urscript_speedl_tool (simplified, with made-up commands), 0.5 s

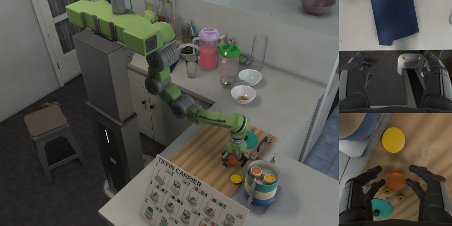R 254 1202 998, 0 100 0, -100 0 3, 58, tips 19 -37 146, 18 37 146, -18 32 148, -18 -33 148. L -161 1102 1852, 0 100 0, 75 0 -66, 126, tips 18 74 147, 18 -74 147, -18 -74 147, -18 74 147. Base. Camera 1253, -3 66 75, 100 5 0

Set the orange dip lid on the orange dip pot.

right: speedl(in_tool([0.010, -0.004, -0.045, 0.00, 0.00, -0.10]), a=5)
right: rq_move(136)
right: set_thumb([0.000, 0.000, 0.000])
right: set_index([0.000, 0.000, 0.000])
right: set_middle([0.000, 0.000, 0.000])
right: set_ring([0.000, 0.000, 0.000])
left: speedl(in_tool([0.000, 0.000, 0.000, 0.00, 0.00, 0.00]), a=5)
left: rq_move(0)
left: set_thumb([0.000, 0.000, 0.000])
left: set_index([0.000, 0.000, 0.000])
left: set_middle([0.000, 0.000, 0.000])
left: set_ring([0.000, 0.000, 0.000])
set_base([0.000, 0.000, 0.000])
